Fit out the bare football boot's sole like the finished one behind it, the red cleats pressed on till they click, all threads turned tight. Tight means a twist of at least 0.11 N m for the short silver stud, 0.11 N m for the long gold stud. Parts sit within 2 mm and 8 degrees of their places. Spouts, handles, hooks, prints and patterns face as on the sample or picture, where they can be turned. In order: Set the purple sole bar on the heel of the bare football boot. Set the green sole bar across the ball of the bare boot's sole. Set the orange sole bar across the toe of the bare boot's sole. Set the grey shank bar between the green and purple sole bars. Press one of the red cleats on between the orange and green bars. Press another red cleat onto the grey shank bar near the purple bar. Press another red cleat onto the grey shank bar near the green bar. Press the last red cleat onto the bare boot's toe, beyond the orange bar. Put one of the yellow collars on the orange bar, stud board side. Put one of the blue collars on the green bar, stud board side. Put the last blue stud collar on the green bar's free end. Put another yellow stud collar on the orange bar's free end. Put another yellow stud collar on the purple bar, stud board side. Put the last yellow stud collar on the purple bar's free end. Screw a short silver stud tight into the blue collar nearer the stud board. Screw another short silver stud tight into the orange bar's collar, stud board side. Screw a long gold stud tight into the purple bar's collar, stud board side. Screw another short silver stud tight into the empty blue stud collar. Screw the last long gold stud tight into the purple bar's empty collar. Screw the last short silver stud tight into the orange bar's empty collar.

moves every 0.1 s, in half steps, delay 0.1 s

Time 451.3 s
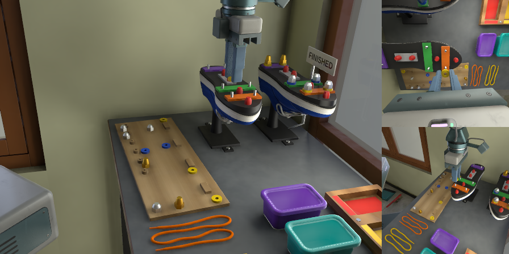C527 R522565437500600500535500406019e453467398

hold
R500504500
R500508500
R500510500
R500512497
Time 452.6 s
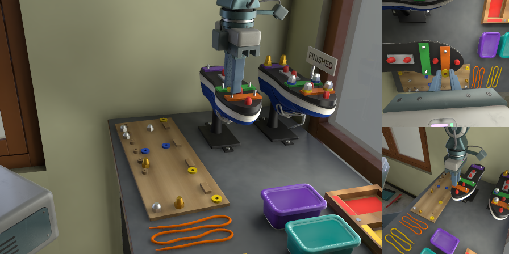C527 R522571437500600500535500406019e455469399

R500512500
R500510500
R500510500
R500508500
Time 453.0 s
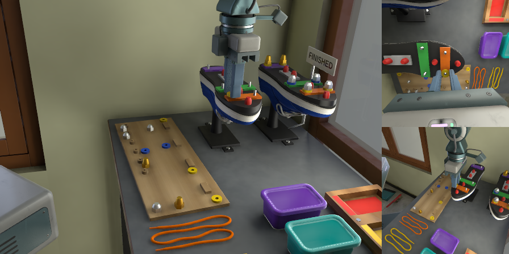C527 R522574437500600500535500406019e456469400

hold
hold
R500502500500500500510
R500502500500500500508
R500500500
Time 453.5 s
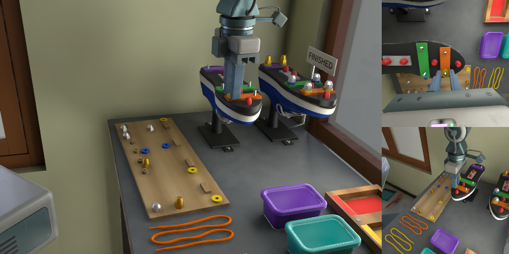C527 R522574437500600500535500406021e456470400

hold
hold
hold
R500490500
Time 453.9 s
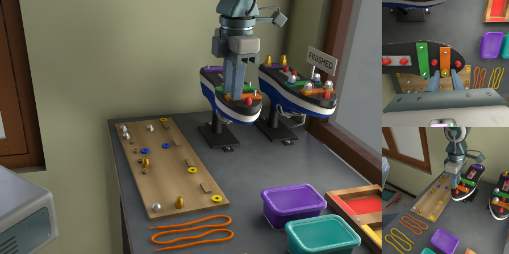C527 R522574437500600500535500406027e456470400

R499480501
R491472502500498500500
R481474506
R461490516500498500500
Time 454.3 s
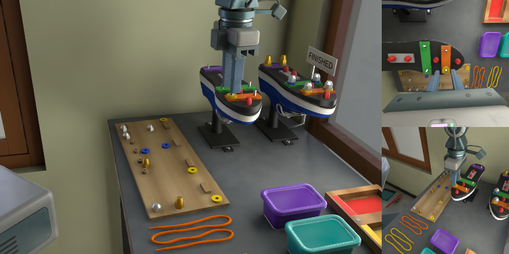C527 R521570437500600500536500407027e455468399

R442512525500496500500
R425534533500494500500
R417550537500494500500
R417562537500494500500
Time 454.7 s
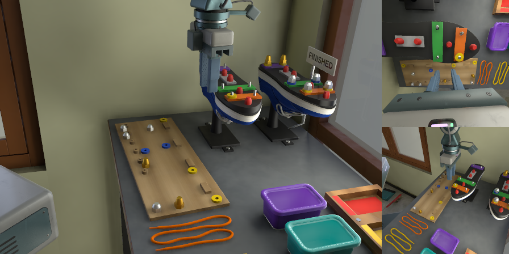C527 R507574443500600500539500408027e449465399

R424568536500492500500
R432572534501492501500
R439576533501494501500
R453576529500496500500
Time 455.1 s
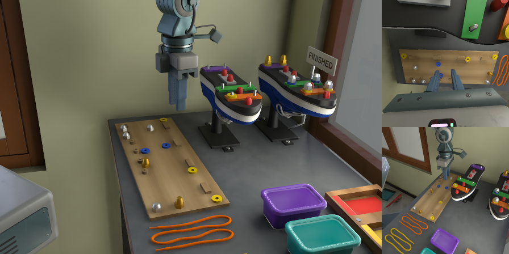C527 R491589450500600500544500410027e445468406

R469570525500496500500
R486558518500496500500
R498546510
R503532506500498500500
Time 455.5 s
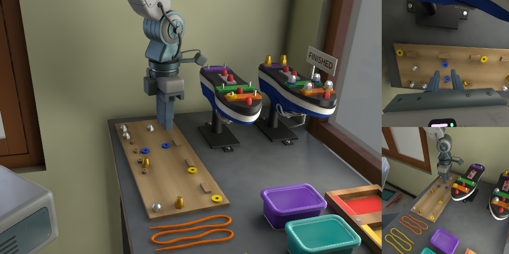C527 R486603454500600500546500411027e446475414

R504520504
R503508500
R501502499
hold
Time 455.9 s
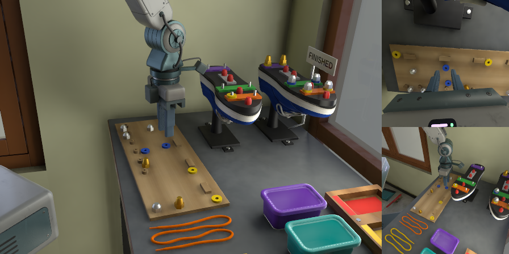C527 R486607455500600500547500412027e448478417

R500500500
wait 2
R500508497
R500516497
R500522497
